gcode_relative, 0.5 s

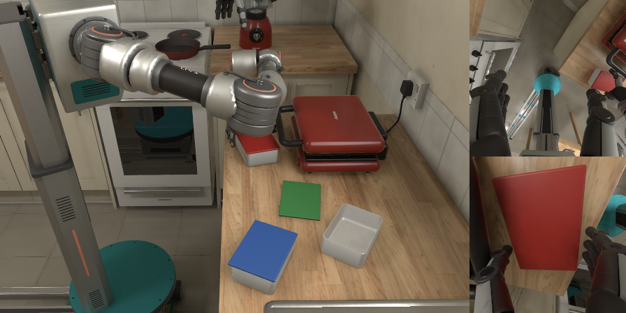R 462 -262 56, 11 -3 -99, -97 23 -11, 120, tips 0 -70 145, 23 68 147, 0 68 147, -23 68 147. L 557 37 320, 0 0 -100, 0 -100 0, 126, tips 0 76 145, 23 -74 147, 0 -74 147, -23 -74 147. Base. Camera -82 -1187 719, 38 73 -57, 88 -47 -1

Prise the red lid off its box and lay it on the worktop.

T1 G91 G1 X3.8 Y-0.6 Z-7.4 A1.2 B5.4 C0.1 S113.6
T1 M100 (thumb) 0.0 2.4 0.9
T1 M100 (index) 0.0 -1.9 0.1
T1 M100 (middle) 0.0 -2.1 0.6
T1 M100 (ring) 0.0 -1.5 0.1
